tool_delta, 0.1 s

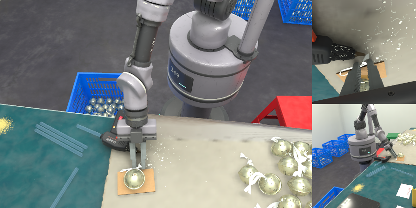R -54 727 295, 1 85 -53, 100 0 3, 16. Camera 744, 0 81 58, 100 0 0

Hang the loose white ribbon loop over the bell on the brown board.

R501500502500500500494
